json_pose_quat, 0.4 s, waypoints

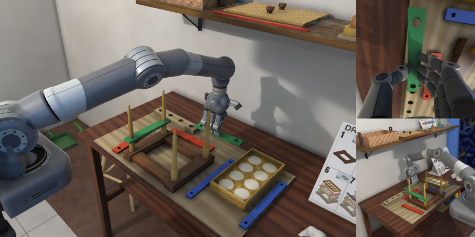R 791 -157 82, 0 0 -100, -100 -6 0, 12, tips 0 -20 176, 30 16 178, 0 16 178, -30 15 179. Camera -133 -742 786, 64 56 -52, 66 -75 2
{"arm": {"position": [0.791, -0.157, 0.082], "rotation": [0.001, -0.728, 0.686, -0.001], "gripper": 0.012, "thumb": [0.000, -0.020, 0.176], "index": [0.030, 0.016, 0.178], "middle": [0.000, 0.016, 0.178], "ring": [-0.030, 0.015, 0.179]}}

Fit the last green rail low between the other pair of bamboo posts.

{"arm": {"position": [0.686, -0.134, 0.199], "rotation": [0.000, -0.865, 0.501, -0.001], "gripper": 0.000, "thumb": [0.000, -0.002, 0.169], "index": [0.030, 0.007, 0.175], "middle": [0.000, 0.008, 0.175], "ring": [-0.030, 0.006, 0.175]}}
